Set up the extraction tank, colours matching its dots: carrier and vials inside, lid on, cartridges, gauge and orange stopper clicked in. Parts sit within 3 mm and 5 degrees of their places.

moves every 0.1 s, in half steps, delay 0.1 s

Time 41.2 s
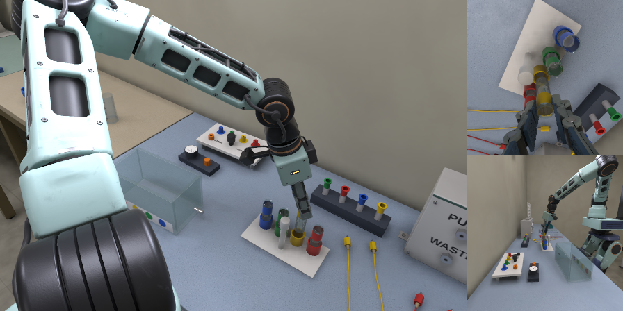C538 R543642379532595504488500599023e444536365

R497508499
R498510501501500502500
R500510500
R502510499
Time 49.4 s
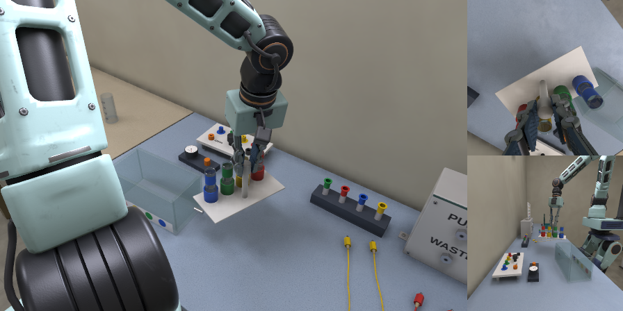C538 R510618386493598517408500461021e452500337

R464488520501462502500
R466488517502462499500
R464488518502462499500
R462488518501464502500
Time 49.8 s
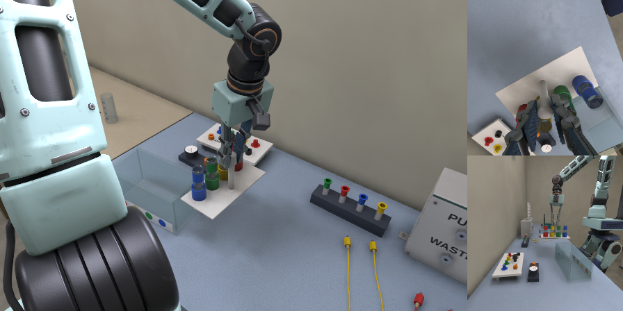C538 R502615390489598515422500437021e452499335

R464490520501464502500
R464490518501462502500
R464490520503462501500
R464490520502464499500
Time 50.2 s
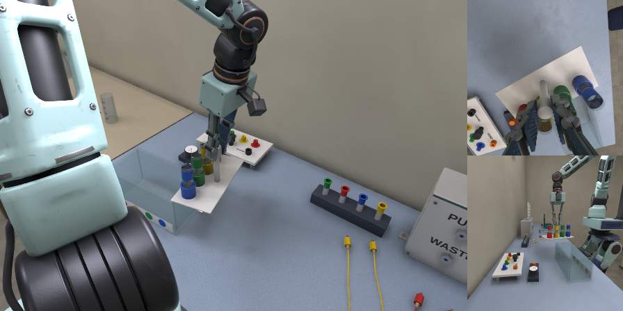C538 R494613394484598511443500418021e452498334

R464492518500464500500
R464492518500462500500
R464492520501462502500
R464492520501464502500
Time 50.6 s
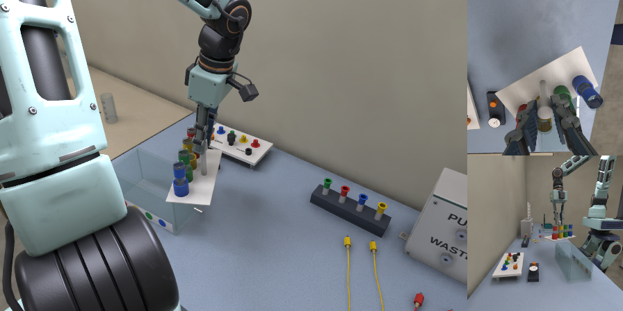C538 R486612398482598506468500405021e451499335

R464492518502464499500
R464492518502462499500
R464492518501462502500
R464494520501462502500
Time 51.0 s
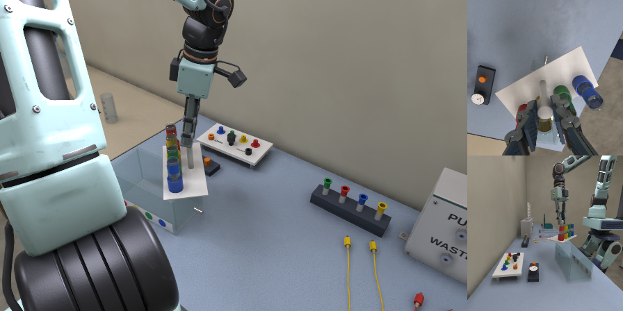C538 R479610402482598501496500400021e450500336

R464496520500464500500
R464496518500464500500
R464496520501464502500
R464496518501464502500
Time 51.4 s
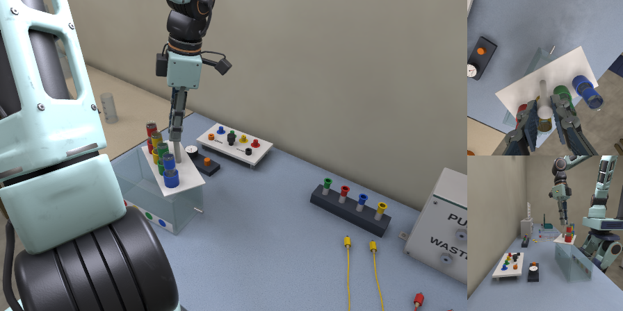C538 R471610406482598495524500403021e448502338

R464498518502462499500e475522514
R464502518502462499500
R462504520500462500500
R470508518501466502500
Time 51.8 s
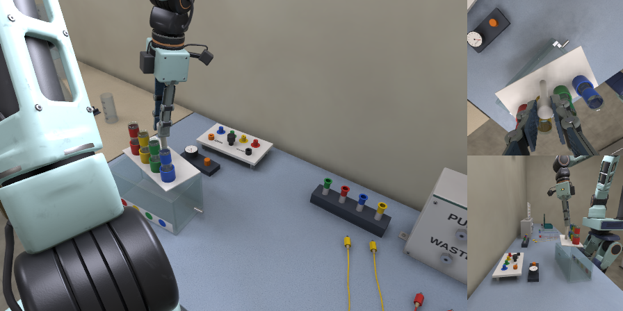C538 R463610410484598491551500414021e444506341

R475514514501470502500
R482520508500476500500
R491524505500482500500
R496522501500490500500
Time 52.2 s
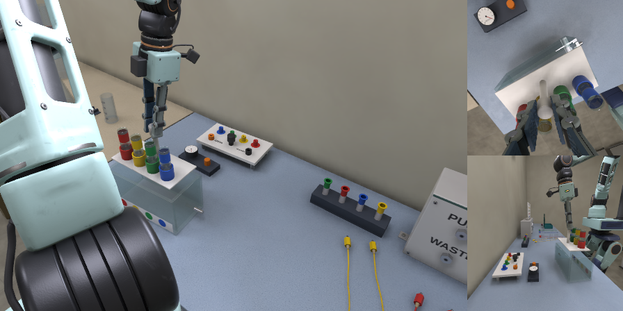C538 R458614413486598487568500426021e443509344

hold
hold
hold
hold
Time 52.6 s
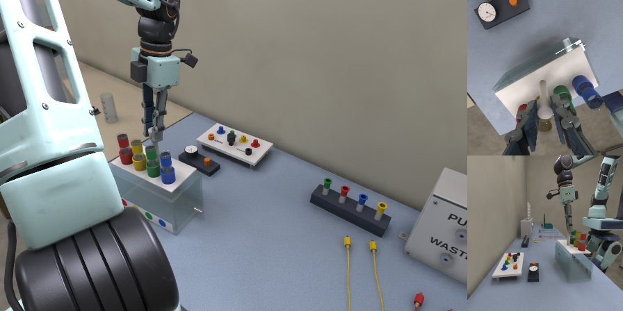C538 R457616413487598487570500428021e442511345

R499502498
R499504498499500503500
R497508499
R499508498498500501500
R499508498
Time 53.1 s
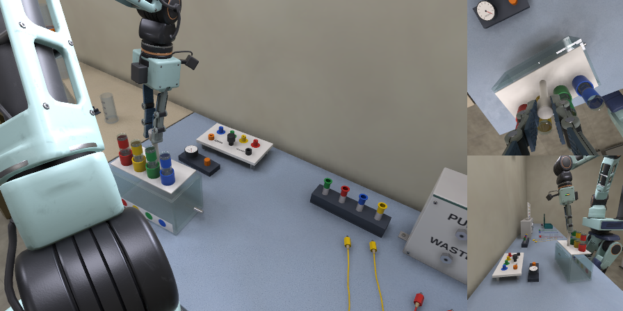C538 R457617413486598487570501428021e442511346

R499508498
R500508500
R500508500
R500508500
